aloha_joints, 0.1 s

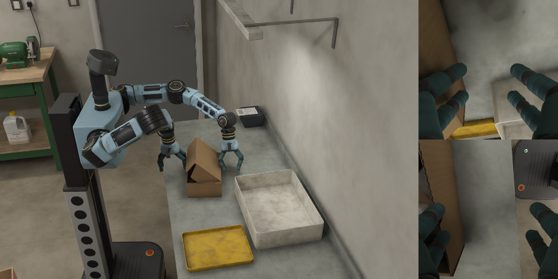R joints 127 10 -121 121 -71 54 96, 332 -5 93, 8 0 -100, -100 0 -8, 94, tips 18 -56 131, 19 54 131, -19 55 131, -19 -56 131. L joints 94 11 -108 56 -62 60 36, 600 -3 77, 8 -37 -93, 100 -1 8, 47, tips 19 32 131, 19 -32 131, -19 -32 131, -19 32 131. Torso joints 700. Base. Camera 522 -1576 1222, -1 85 -53, 100 0 -2
[1.644, 0.190, -1.891, 0.977, -1.085, 1.052, 0.634, 0.43, 0.019, 0.032, 0.131, 0.019, -0.032, 0.131, -0.019, -0.032, 0.131, -0.019, 0.032, 0.131, 2.218, 0.174, -2.119, 2.115, -1.238, 0.948, 1.675, 0.84, 0.018, -0.056, 0.131, 0.019, 0.054, 0.131, -0.019, 0.055, 0.131, -0.019, -0.056, 0.131, 0.700, 0.000, 0.000, 0.000]

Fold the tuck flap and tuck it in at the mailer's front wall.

[1.648, 0.200, -1.895, 1.004, -1.091, 1.036, 0.650, 0.53, 0.019, 0.033, 0.130, 0.019, -0.043, 0.131, -0.019, -0.032, 0.131, -0.019, 0.032, 0.131, 2.189, 0.177, -2.134, 2.056, -1.235, 0.960, 1.617, 0.85, 0.018, -0.056, 0.131, 0.019, 0.055, 0.131, -0.019, 0.054, 0.131, -0.019, -0.058, 0.130, 0.700, 0.000, 0.000, 0.000]
